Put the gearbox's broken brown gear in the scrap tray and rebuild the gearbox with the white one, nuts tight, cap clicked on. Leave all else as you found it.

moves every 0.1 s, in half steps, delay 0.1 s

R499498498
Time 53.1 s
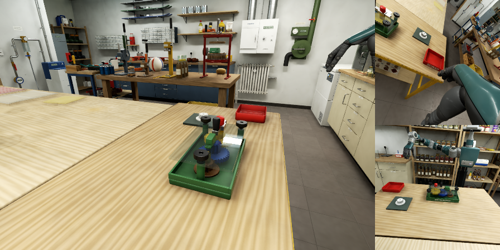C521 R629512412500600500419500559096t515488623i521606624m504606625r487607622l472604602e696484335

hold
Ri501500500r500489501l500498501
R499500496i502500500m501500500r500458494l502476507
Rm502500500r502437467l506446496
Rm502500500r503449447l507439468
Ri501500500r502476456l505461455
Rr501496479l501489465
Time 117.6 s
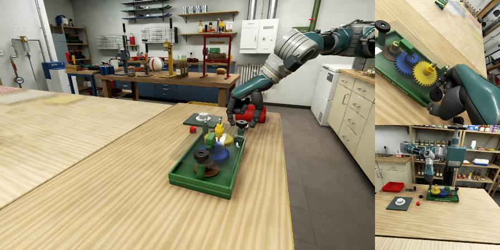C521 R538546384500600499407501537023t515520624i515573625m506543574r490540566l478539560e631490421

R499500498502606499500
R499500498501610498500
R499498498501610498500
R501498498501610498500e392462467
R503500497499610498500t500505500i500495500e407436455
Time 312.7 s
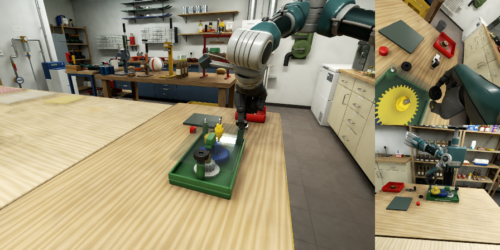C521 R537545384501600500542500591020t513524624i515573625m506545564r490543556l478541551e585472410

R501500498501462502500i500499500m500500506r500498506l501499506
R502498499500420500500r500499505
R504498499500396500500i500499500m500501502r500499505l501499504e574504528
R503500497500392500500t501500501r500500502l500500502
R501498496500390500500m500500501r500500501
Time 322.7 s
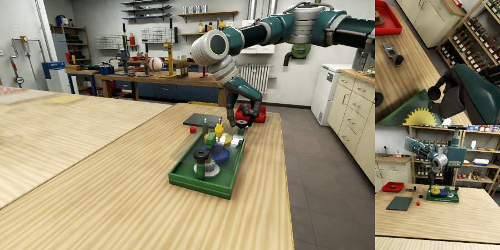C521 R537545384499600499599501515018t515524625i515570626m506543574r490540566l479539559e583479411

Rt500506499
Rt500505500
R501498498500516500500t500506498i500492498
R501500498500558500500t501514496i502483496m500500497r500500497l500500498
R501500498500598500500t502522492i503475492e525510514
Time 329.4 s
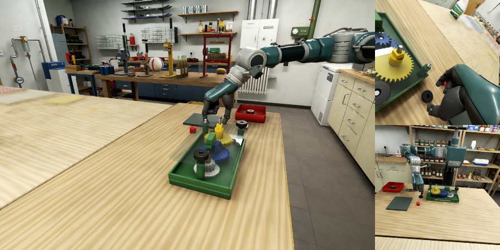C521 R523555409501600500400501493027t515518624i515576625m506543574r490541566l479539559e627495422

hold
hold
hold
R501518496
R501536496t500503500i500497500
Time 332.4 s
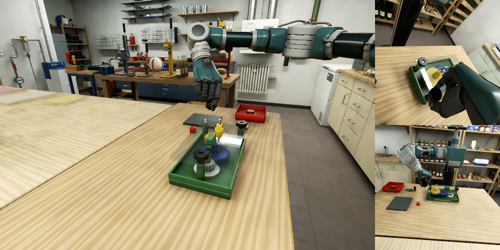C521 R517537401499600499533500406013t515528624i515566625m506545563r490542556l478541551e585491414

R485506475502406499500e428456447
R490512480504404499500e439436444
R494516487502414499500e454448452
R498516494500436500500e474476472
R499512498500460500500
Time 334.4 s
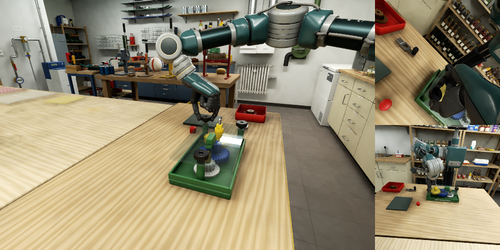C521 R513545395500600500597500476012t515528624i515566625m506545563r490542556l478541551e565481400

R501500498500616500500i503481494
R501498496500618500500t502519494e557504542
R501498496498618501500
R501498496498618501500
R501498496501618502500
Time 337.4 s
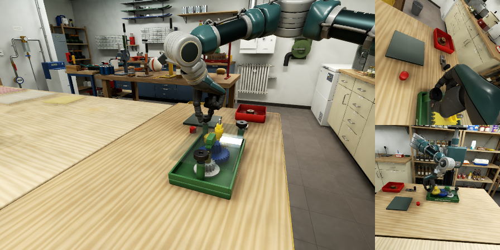C521 R512545396499600501575500566014t513527624i515568625m506545563r490543556l478541551e569475401

Rt500497500i500501500
R503498495t500494500i500504500m500500501r500500501l500500501
Rt501495500i500505500m500499505r500497503
Rt502496500m500498507r500498506l501498505
R501500498500480500500i500501500m500499507r500500504l500499503e507492502
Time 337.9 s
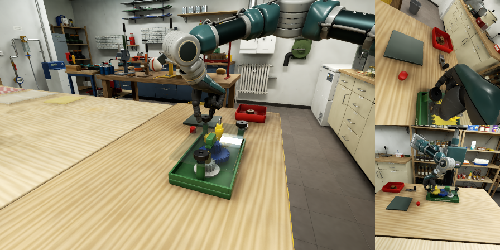C521 R512544395500600500576500565022t513521624i515573625m506544566r490541558l478541552e568475400

R501500498500436500500m500500506r500500503l501497504
R501498498500402500500m500501504r500500502l501498503e546478525
R503498497500392500500l501499503
R501498498500390500500r500500502e570486537
R501498498500390500500m500500501r500500502
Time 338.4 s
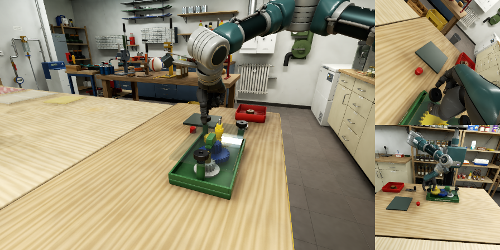C521 R512545396500600500513500599023t515520624i515573625m506544573r490541563l479538558e577471405

R501498496500392500500l500501501
R501500496500392500500r500500502e598524546
R501500496499392502500r500499501e601542543
R501498498499396502500r500499501
R502498499501402502500
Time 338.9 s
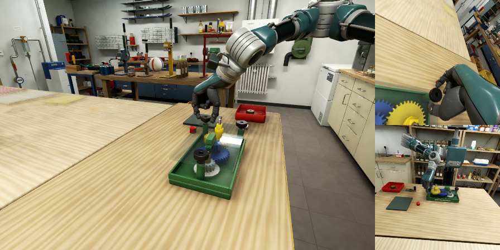C521 R512545395501600500422501563023t515520624i515573625m506544574r490540566l479539559e601475417

R499498498500414500500
R499500498498422501500
R499500498498426501500
R500498500499428502500e511510503
R502498499501428502500
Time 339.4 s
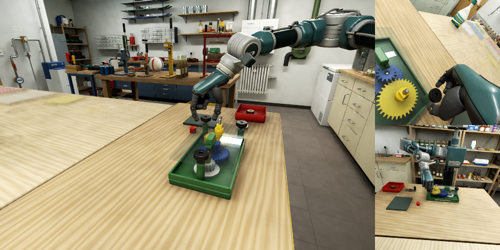C521 R512545395501600500401501490023t515520624i515573625m506544574r490540566l479539559e614482420

R502498499500428500500
R501502498500422500500
R499500496500416500500e456518498
R501500496500408500500
R501498496501398502500
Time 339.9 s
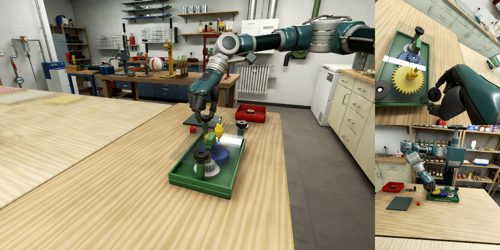C521 R512545396501600500433501426023t515520624i515573625m506544574r490540566l479539559e608487420

R501500496501392502500e407510478
R501500496500390500500
R501498496502388499500
R501500498502388499500e404504454
R503500497502390499500
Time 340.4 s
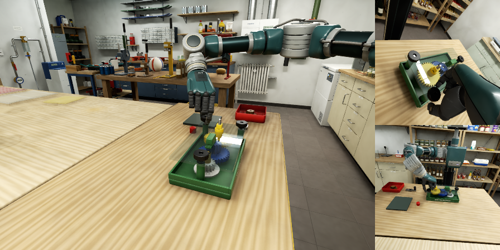C521 R512545395499600500528500404023t515520624i515573625m506544574r490540566l479539559e584490414

R503498497502390499500e425494452
R502500499504390499500t500504500i500496500e438486455
R502498499504390501500e454468461
R502498499504418499500t500504500i500496500e471468471
R502496499504462499500t500504500i500496500
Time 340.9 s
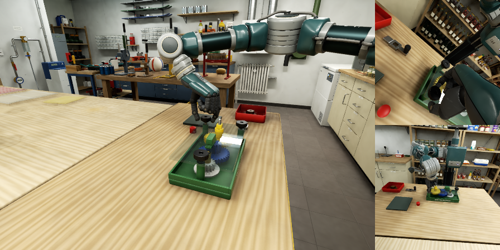C521 R512545395499600499596500472019t515523624i515570625m506544574r490540566l479539559e567486403

Ri500495500
Rt500503500i499500500
Rt500504500i500501500
R501500498500500500500
R501500498500512500500t500504499i501491498
R501500498500554500500t501511497i502484496m500500497r500500497l500500498e508508508
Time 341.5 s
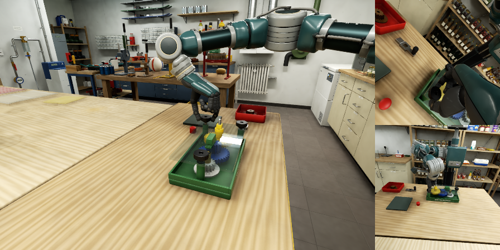C521 R512545395500600500598500480014t515527624i515570626m506544574r490540566l479539559e566484401

R501500498500596500500t502516495i503481495
R501498498500614500500i502482495m500500497r500500497l501500497e545512535
R501498498500618500500t502518494i502481494m500500497r500500497
R501498498501620502500t503518494i502481494m500500497l501501498e582500550
R501496498501620502500m500500497r500500497l500500498
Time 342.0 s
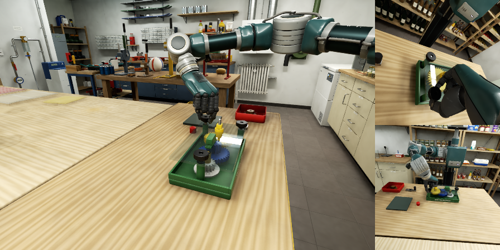C521 R512545395500600501553500415012t514528624i515567625m507544570r491540562l479539556e575486408

R501496498501618502500m500500497r500500497l500500498e603492542
R501496496499618502500
R501496496499614502500m500500497r499501497l500501498e598486525
R501496496499608502500
R501496496501594502500m500500497l500501498
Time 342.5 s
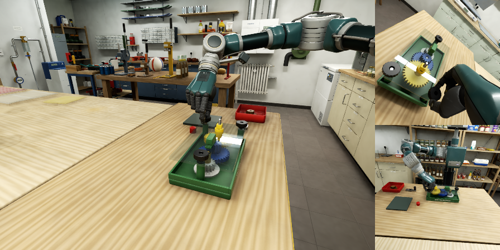C521 R512545396501600501448501414012t515528624i515567625m507544566r490540559l479540553e602484419

R500496494501580502500e543468499
R500496494501572502500m500501498r500501499l500501499
R500496494501568502500
R500496494500564500500e509474494
R500496494500562500500r500502499e502498499
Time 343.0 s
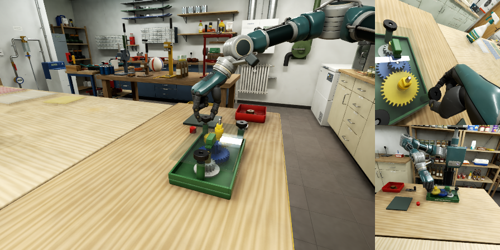C521 R512545396500600500403500474013t514527624i515566625m507545563r490541556l478542551e612475418

R500496494502564499500e497516505
R500496494502572499500e483532507
R498496494502582499500e469538506
R498496494502592501500e446526498
R498496494502604501500
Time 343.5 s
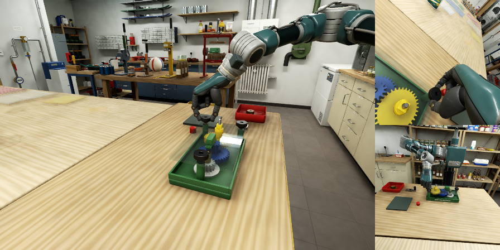C521 R513545396501600499408502539013t513527624i515566625m507545562r490543556l478542551e609479419

R499496496502614499500e400476469
R497496497501618498500
R497496497501618498500e394480452
R497496497502618499500t506520494i503483495
R497494497504620499500e415502453
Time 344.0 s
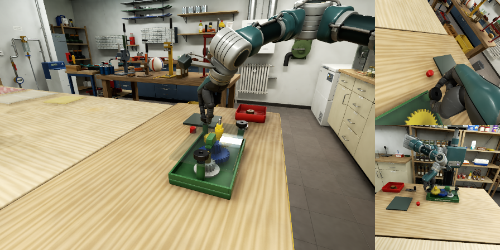C521 R513545396500600498488502599013t513527624i515566625m507545562r490543556l478542551e585476411

R497496497501620498500e426492450
R497496497501606498500t504513497i501488497e441478450
R498494499502566499500t501503499i500497499
R498494499500528500500t500499500i500500499
Rt500497500i501500500
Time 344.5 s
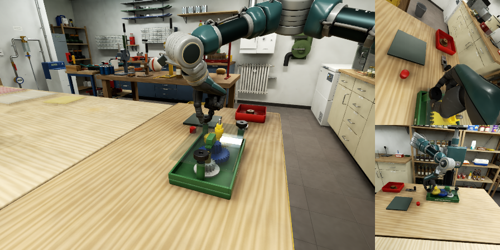C521 R512545395500600500573500568013t512528624i514568625m507545562r490543556l478542551e568473400

R501496498500502500500t501497500i501500500
Rt501497500i500501500
Rt501496500i500503500
Rt500497500i500503500
R501498498500486500500i500502500m500500501r500500501l500500501
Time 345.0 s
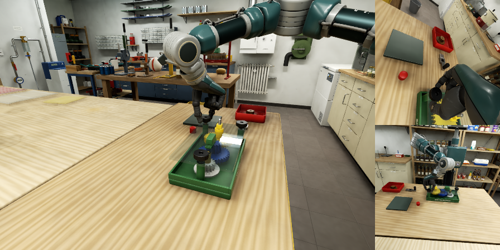C521 R512545396500600500576500565019t513524624i515571625m507545562r490543556l478542551e568474400

R501498498500446500500t501498501m500499505r500498504l501498503e519484507
R501498498500408500500m500499506r500499503l501497504
R503498497500392500500t502499501m500500506r500498506l501498505e556480530
R503500497500390500500i500501500m500500506r500499505l500499504
R501500496501390502500t501500500m500500505r500500504l500500503e575496540
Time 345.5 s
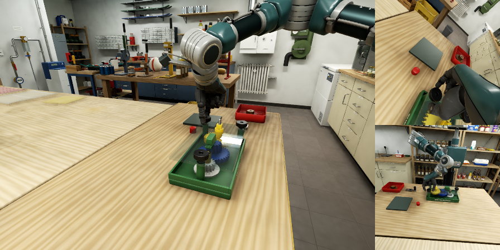C521 R512545396500600499527501596023t514521624i515573625m507544568r490541560l479539555e576470404

R501500496501390502500m500500504r500500502e588520549
R501498496500392500500r500500502l500500502
R501500498500394500500
R501498498501396502500r500500502
R501498498501400502500
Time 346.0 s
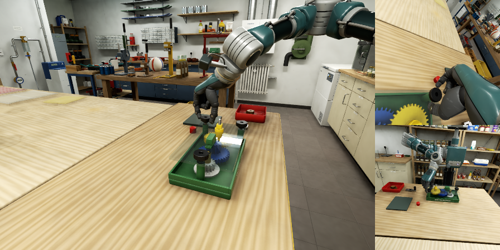C521 R512545395501600500432501573023t515521624i515574625m507544574r490541565l478539559e600474416

R499498498498410501500
R500500500498420501500e539518508
R500500500498426501500
R499498498499426502500
R499498498501426502500e505546509
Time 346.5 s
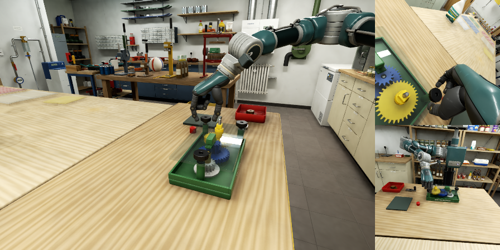C521 R512545395501600500400501499023t515521624i515574625m507544574r490541566l478539560e614481420

R500498500501426502500e490560509
R502502499500418500500e474558505
R501500498500410500500
R501500496500402500500
R500498494501394502500
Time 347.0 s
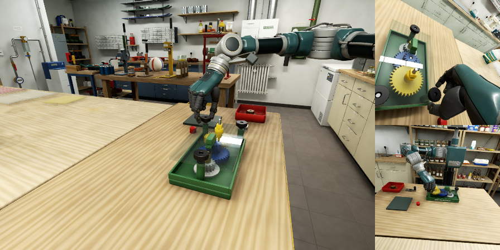C521 R512545396501600500427500432023t515521624i515574625m507544574r490541566l478539560e608493421

R501500496501390502500e404508476
R501500498502390499500
R501498498502390499500e400496459
R503500495502390499500
R501498498502390499500e414492451
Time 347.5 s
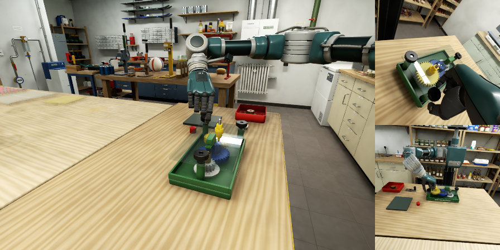C521 R512545395499600499519500402023t515521624i515574625m507544574r490541566l478539560e584495414

R501500498504390499500t500501500i500499500e424474450
R501498498504388501500t500505500i500496500e437454453
R502498499504390501500e453444457
R502498499504422499500t500505500i500495500
Rt500505500i500495500
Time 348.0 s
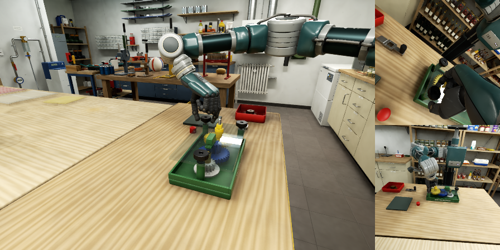C521 R512546395499600499594501466018t515524624i515571625m507544574r490541566l478539560e567486402

R502498501502494499500t500504500i500495500
Rt500501500i500499500
Rt501507498i501493498m500500499r500500499l501500499
R501500498500536500500t502514496i502485496m500500497r500500497l501500497e505500503
R501500498500584500500t503520494i503479494
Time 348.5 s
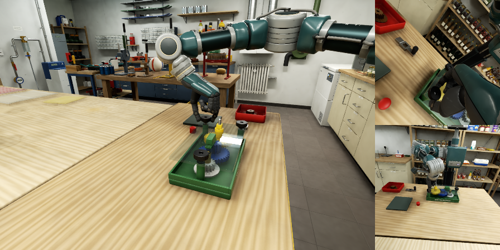C521 R512545395500600500598500480014t514527625i515569626m507544574r490541566l478539559e566485401

R502498499500610500500i503481494m500500497r500500497e538514531
R502498499500618500500t504520494i503481494m500500497r500500497l501501497
R504498499500620500500m500500497e575502548
R504498499500620500500m500500497r500500497
R503496497500620500500m500500497r500500497l500500498e604494546
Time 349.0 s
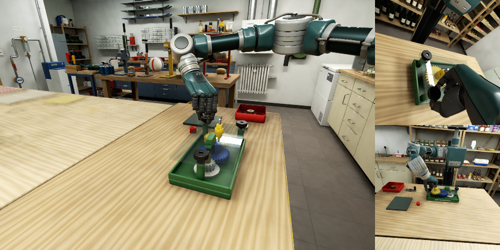C521 R512546395500600500541500409012t513528624i515566625m507544569r490540561l479540555e578486410

R503496497500620500500
R503496497500618500500m500500497r499501497l500500498e603488530
R503496495499614502500
R502496493499602502500e577478510
R502496493499586502500t506521493m500501498r500501499l500501499
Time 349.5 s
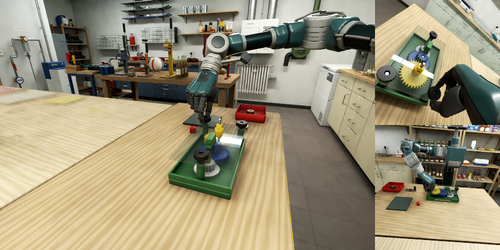C521 R512546396501600501438501421012t513528624i515566625m507544565r490541557l479540552e604483419

R502496493501576502500e534464495
R502496491501572502500
R502496491500566500500t505520494r500501499l500501499e511468493
R500496492498564501500e506492498
R499496490501562502500e501512504
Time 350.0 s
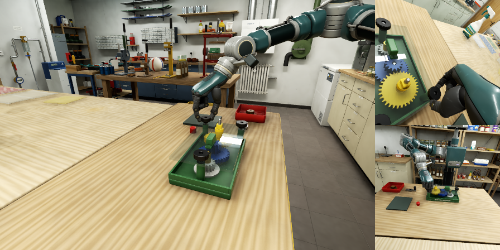C521 R513546396501600500402501481012t513528624i515566625m507545563r490542556l478541551e613474418

R499496490501568502500e491526506
R500496492500580500500e475536507
R498496492500590500500e457532503
R496496493501600502500t507521494e431510492
R496496493501612502500e409488477
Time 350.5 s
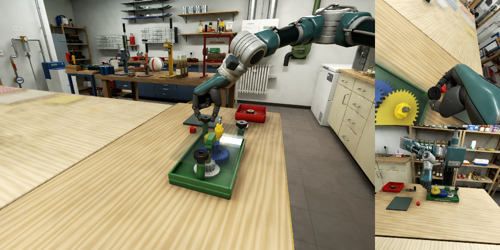C521 R513546396501600500413501549012t513528624i515566625m507545563r490543556l478542551e608480419

R494496493501618502500e395478464
R494496493502618499500e395482458
R495496495502618499500e400486453
R493496498502620499500
R495496497502620499500e422494451
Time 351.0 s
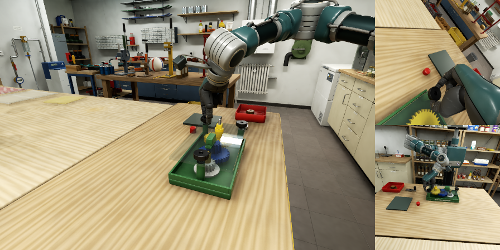C521 R513546396501600499501501600013t512528624i515566625m507545563r490543556l478542551e582476410

R495496497502616499500t507518495i502485496e436478447
R494494500502584501500t503507499i501494499e458480462
R496494499502544501500t500499500i500499500
R498496501501516502500t500497500i500499499
R498496501t501497500i500500499
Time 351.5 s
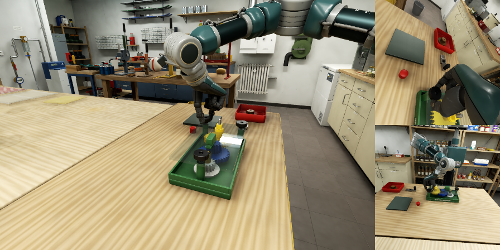C521 R512545395501600500575500567014t511528624i514568626m507545563r490543556l478542551e568474400

Rt501498500i500501499
Rt501495500i500503500m500500501
Rt502494500i501505500m500499505r500498503l500499501
Rm499499506r500498506l501498505
R501498498500484500500t502498500i500502500m499500506r500499505l500498504
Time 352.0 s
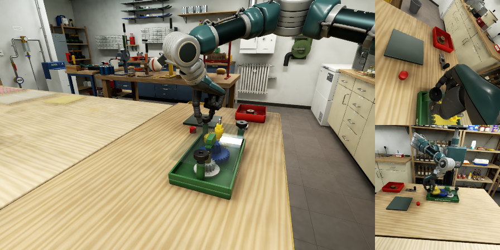C521 R512545396500600499576500565022t512522624i515572625m507545564r490542556l478541551e568474400

R501500498500442500500m500500506r500500503l501499506
R503500497500406500500i500499500m500499505r500500502e542482524
R503498497501392502500m500500502r500500502l501500504
R501498498501390502500m500500502r500500502l500500502e570484537
R501500498500390500500t501501500r500500502
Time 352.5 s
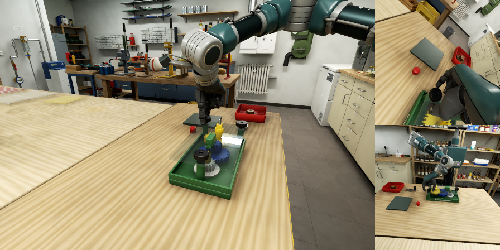C521 R512545396500600499525501597024t514520624i515574625m506544573r490541563l479539558e577471405

R501500496500392500500r500500502l500500501
R501500496500392500500r500500502e597538550
R501498498501392502500
R501498498501396502500
R501498498501402502500
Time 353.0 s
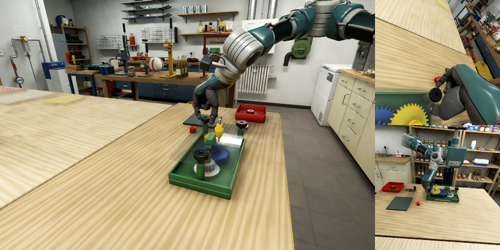C521 R512545395501600500430501572023t515520624i515574625m506544574r490541566l479539560e600476417

R499500498500412500500e558522513
R500500500498420501500
R499498498498426501500
R502498499498428501500e511510503
R501498498501428502500
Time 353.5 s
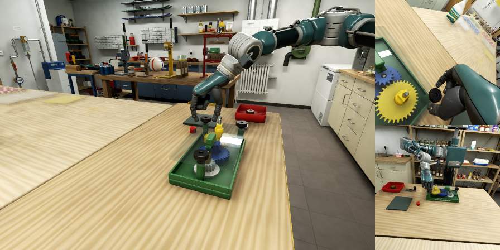C521 R512545395501600500400501498023t515520624i515574625m506544574r490541566l479539560e614482420

R499498498501428502500
R501502498500422500500
R501500498500418500500e458522499
R501500496500410500500
R501498496500398500500e422512486
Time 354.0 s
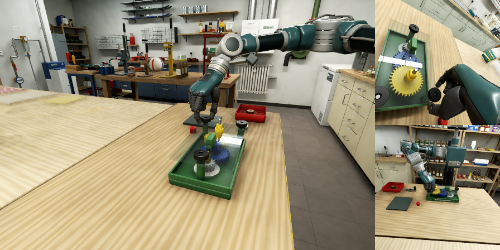C521 R512546396501600500425501434023t515520624i515574625m506544574r490541566l479539560e608486420

R501500496500392500500
R501498496501390502500
R503500497500388500500e398508461
R501500498502388499500
R501500498502390499500e410496450
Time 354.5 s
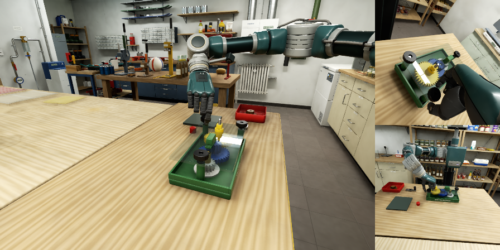C521 R512546395499600499515500401023t515520624i515573625m506544574r490541566l479539560e585490414

R503500497502390499500
R501498498504390501500t500505500i500496500
R501500498504390501500e450476460
R502498499504414499500i500496500e469466469
R502498499504458499500t500504500i500496500
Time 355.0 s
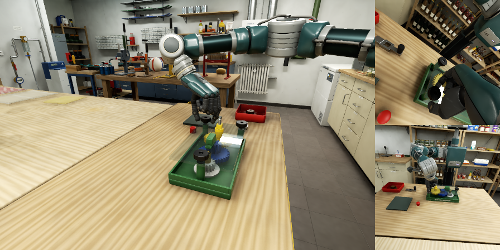C521 R512546395499600499593501462019t515524624i515571625m506544574r490541566l479539560e567487403

R502500499502488499500t500504500i500496500
Rt500504500i500496500
Rt500500499i500499500
R501498498500528500500t501508498i501491498m500500499r500500499l500500499
R501498498500574500500t502517495i503483495m500500497r500500497l500500497e514508513
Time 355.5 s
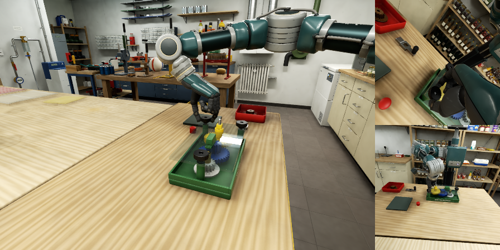C521 R512546395500600500598500481014t515527624i515569626m506544574r490541566l479539560e566485401

R502500499500606500500t502523492i503477492l501500497
R501498498500616500500m500500497r500500497
R501498498500618500500t504523492i503478492m500500497r500500497l501501498e573506546
R503498497500618500500m500500497l501500498
R503496495501618502500m500500497r500500497l500500498e600494547
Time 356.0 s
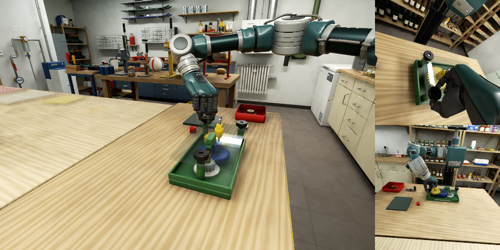C521 R512546395500600500545500411011t514529624i515567625m507544570r490541562l479540556e577487410

R503496495501616502500m500500497r500500497l500500498
R503496495501614502500e602486530
R501496496499612502500m500500497r500501497l500501498
R501496496499602502500e578480512
R500496494499588502500
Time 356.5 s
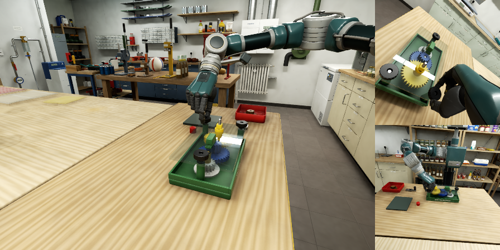C521 R512546396501600501442501418011t513529624i516566625m507544566r491541558l479540553e603484419

R500496494501576502500t506523493m500501498r499501499l500501499
R500496494501570502500e525462493
R500496494501566502500e512462491
R500496492502564499500e505486496
R500496492502564499500e503508503
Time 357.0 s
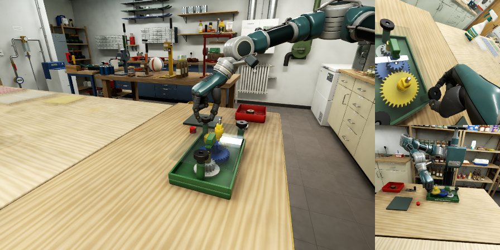C521 R513546396501600499403500477012t514528624i516566625m507545563r490542556l478541552e613475419

R500496492502568501500e493524506
R500496492502576501500t507524491i503480493r500501499l500500499e481536507
R498496494501586502500e462538504
R498496494500598500500
R496496493502608499500
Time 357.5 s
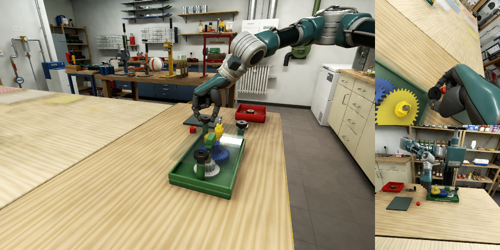C521 R513546396501600499411501545012t514528624i516566625m507545563r490543556l478542551e609481420

R496494493504580501500
R496494495504534501500
hold
hold
R495494495500520500500
